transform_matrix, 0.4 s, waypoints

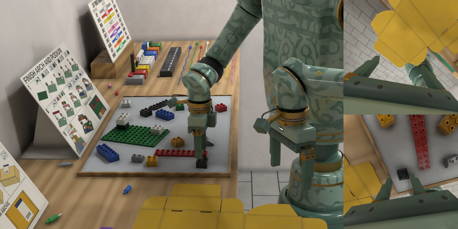R 361 -69 64, 3 1 -100, -57 -82 -2, 48. L 318 320 168, 0 0 -100, -1 -100 0, 110. Base. Camera 905 1207 736, -32 -87 -37, -93 36 -6
right matrix: 0.824 -0.566 0.026 0.361 -0.566 -0.824 0.007 -0.069 0.018 -0.021 -1.000 0.064; gripper: 0.048
left matrix: 1.000 -0.010 0.003 0.318 -0.010 -1.000 0.003 0.320 0.003 -0.003 -1.000 0.168; gripper: 0.110
base: 0.000 0.000 0.000

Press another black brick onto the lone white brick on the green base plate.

right matrix: 0.829 -0.559 0.026 0.354 -0.559 -0.829 0.008 -0.071 0.017 -0.021 -1.000 0.046
